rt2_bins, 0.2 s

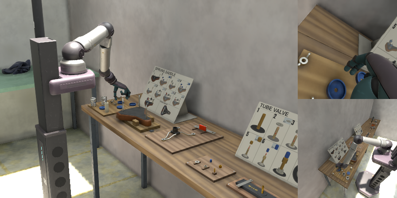R 531 339 41, 2 0 -100, 97 -23 2, 64, tips 15 8 124, 24 86 126, 6 87 125, -10 40 66, -21 39 60. Base. Camera -670 -1841 867, 52 79 -32, 83 -55 -1

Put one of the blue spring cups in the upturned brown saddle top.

0 128 128 126 128 128 128 85 128 128 128 128 128 128 128 128 128 128 128 128 128 128 128 128 128 128
